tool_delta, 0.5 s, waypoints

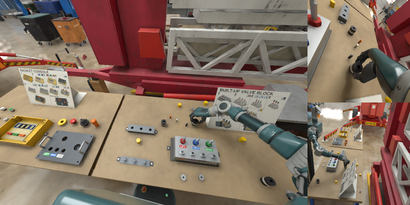R 295 638 376, 0 100 1, -89 0 46, 30, tips 15 23 124, 24 67 125, 7 68 125, -10 42 57, -22 41 51. Base. Camera 698, 0 76 65, 100 0 0

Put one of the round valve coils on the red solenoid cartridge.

R594521410499500506485t502516496i499491498m500492498r499501499l501499500 B500500500
